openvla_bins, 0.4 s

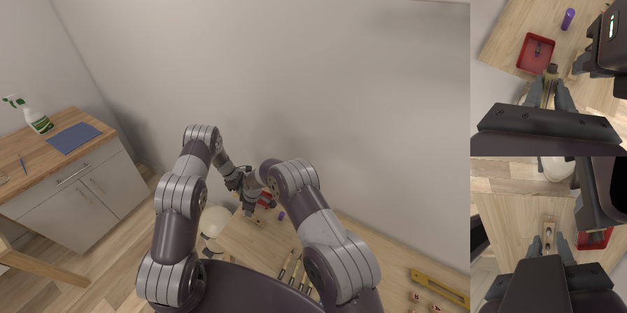R 65 238 837, 0 69 73, 33 -69 65, 31. L 47 171 888, 49 71 50, -33 68 -65, 27. Base. Camera 845, 0 -69 -73

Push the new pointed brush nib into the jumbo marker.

127 144 147 128 128 128 85 128 128 128 128 128 128 0 128 128 128
